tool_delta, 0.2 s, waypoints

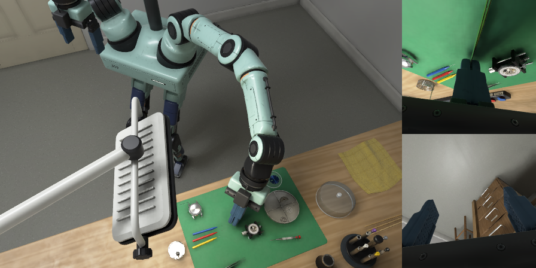R -324 558 690, 0 100 0, 90 0 -43, 94. L 88 798 277, -27 86 -42, 84 0 -55, 1. Camera 828, 0 82 57, 100 0 0

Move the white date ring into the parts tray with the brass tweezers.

R500500500 L487505486496495497499
